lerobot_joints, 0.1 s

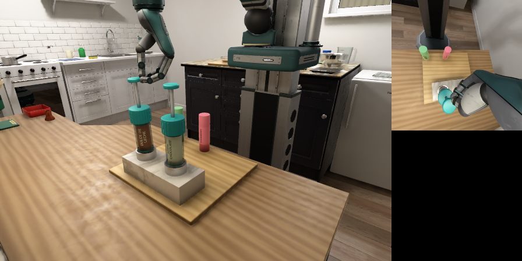R joints -8 45 70 64 -126, 669 52 282, 42 -43 -80, -56 57 -60, 0, tips 16 49 118, 21 55 123, 5 57 124. Torso joints 739. Base. Camera 976 530 365, -66 -65 -38, -70 72 -2
{"j1.pos": -8.2, "j2.pos": 45.3, "j3.pos": 70.3, "j4.pos": 64.4, "j5.pos": -126.2, "grip.pos": 0, "thumb_x.pos": 15.6, "thumb_y.pos": 48.7, "thumb_z.pos": 117.9, "index_x.pos": 21.0, "index_y.pos": 55.2, "index_z.pos": 123.2, "middle_x.pos": 5.4, "middle_y.pos": 57.0, "middle_z.pos": 124.4, "t1.pos": 739.4, "forward.pos": 0.0, "left.pos": 0.0, "turn_left.pos": 0.0}

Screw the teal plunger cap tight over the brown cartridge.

{"j1.pos": -8.1, "j2.pos": 46.2, "j3.pos": 69.5, "j4.pos": 64.6, "j5.pos": -126.3, "grip.pos": 0, "thumb_x.pos": 19.6, "thumb_y.pos": 64.7, "thumb_z.pos": 108.9, "index_x.pos": 21.0, "index_y.pos": 46.2, "index_z.pos": 118.2, "middle_x.pos": 5.4, "middle_y.pos": 46.0, "middle_z.pos": 116.4, "t1.pos": 738.8, "forward.pos": 0.1, "left.pos": 0.0, "turn_left.pos": 0.0}
